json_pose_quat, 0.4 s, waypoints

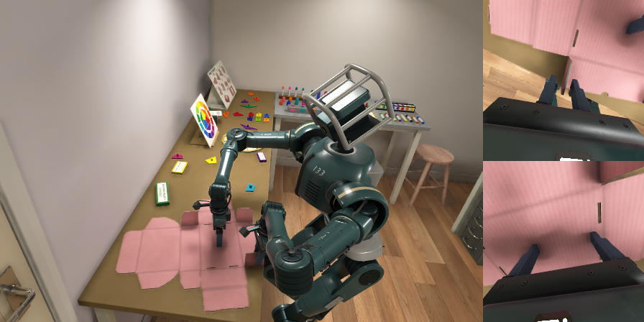R 440 -32 15, 0 0 -100, 2 -100 0, 99. L 308 127 54, 15 0 -99, 3 -100 0, 29. Base. Camera 494 873 916, -12 -84 -52, -99 11 5
{"right": {"position": [0.440, -0.032, 0.015], "rotation": [0.000, -1.000, -0.009, -0.002], "gripper": 0.099}, "left": {"position": [0.308, 0.127, 0.054], "rotation": [0.001, 0.997, 0.017, 0.078], "gripper": 0.029}, "base": [0.000, 0.000, 0.000]}

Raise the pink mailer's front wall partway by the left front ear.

{"right": {"position": [0.439, -0.033, -0.001], "rotation": [0.003, -1.000, -0.008, 0.001]}, "left": {"position": [0.310, 0.127, 0.053], "rotation": [0.001, 0.997, 0.017, 0.079], "gripper": 0.021}}
